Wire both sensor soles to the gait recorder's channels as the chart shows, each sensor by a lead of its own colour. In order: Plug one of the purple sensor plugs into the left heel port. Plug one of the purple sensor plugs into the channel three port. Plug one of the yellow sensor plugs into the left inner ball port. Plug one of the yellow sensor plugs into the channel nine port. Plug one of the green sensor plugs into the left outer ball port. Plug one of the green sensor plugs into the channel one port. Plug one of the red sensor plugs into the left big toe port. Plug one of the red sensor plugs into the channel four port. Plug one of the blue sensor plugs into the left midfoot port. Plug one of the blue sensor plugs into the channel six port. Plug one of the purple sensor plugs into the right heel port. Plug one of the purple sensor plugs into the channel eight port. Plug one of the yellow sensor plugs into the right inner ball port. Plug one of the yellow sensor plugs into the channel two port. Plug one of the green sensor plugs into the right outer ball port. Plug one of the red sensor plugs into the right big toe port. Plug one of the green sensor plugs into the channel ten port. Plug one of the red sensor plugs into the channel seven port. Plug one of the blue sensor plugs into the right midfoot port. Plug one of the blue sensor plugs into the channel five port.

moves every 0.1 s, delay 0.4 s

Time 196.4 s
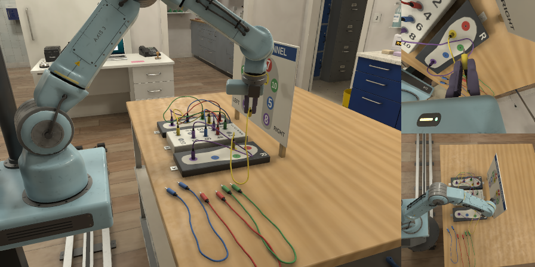C524 R538577468501599514599500489011e465490449

R489502537483491499500
R489506536483491498500
R490515531484491498500
R492525526484491498500
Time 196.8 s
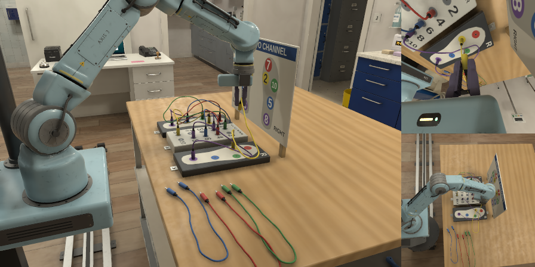C524 R533577483500600491600500502011e461495465

R495533516484493497500
R498533506486496497500
R500530501491498498500
R500524500496499499500
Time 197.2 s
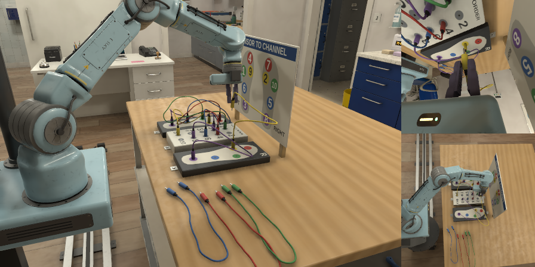C524 R528582499506593464598500517011e457505480

R500513499
R500505500
R500501500500500500500
hold
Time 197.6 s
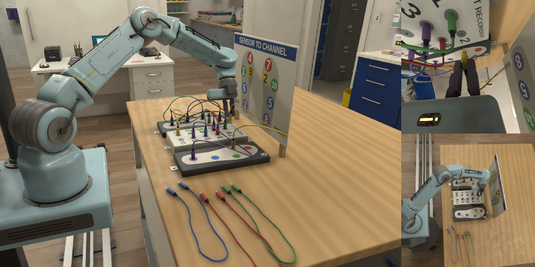C524 R527594502511586450597500523011e455519491

hold
R500505500
R499509500
R499511500
R499508500
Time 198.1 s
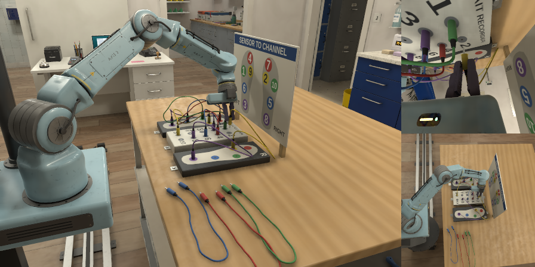C524 R527597502512585448597500523011e456521493

R500507500
R500507500
R500509500
R500510500
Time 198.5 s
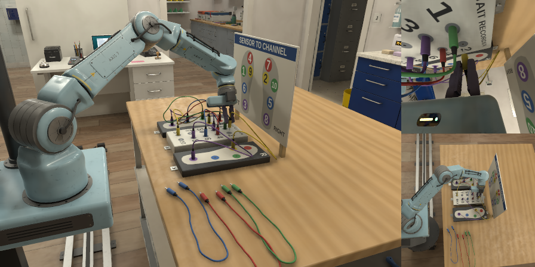C524 R527600502512585448597500523011e456522493

R500512500
R500511500
R500511499
R500507499
